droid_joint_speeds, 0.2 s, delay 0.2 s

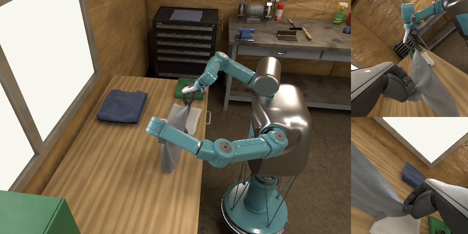R joints 121 22 -84 104 73 -102 92, 526 -64 1058, 0 0 -100, 97 -24 0, 0, tips 15 40 124, 20 55 125, 5 55 125. L joints 118 39 -85 48 133 -92 -65, 605 257 1091, 2 -15 -99, -11 98 -15, 0, tips 16 -42 123, 21 -58 126, 3 -53 124. Torso joints 212. Base. Camera 409 1161 1979, 12 -76 -64, -99 -16 1

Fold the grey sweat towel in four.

[0.12, 0.00, -0.12, 0.01, 0.10, 0.07, 0.08, 1.00, 0.000, 0.000, 0.000, 0.000, 0.000, 0.000, 0.000, 0.000, 0.000, 0.02, -0.08, -0.01, -0.13, -0.02, -0.04, -0.02, 1.00, 0.000, 0.000, 0.000, 0.000, 0.000, 0.000, 0.000, 0.000, 0.000, -0.001, 0.000, 0.000, 0.00]
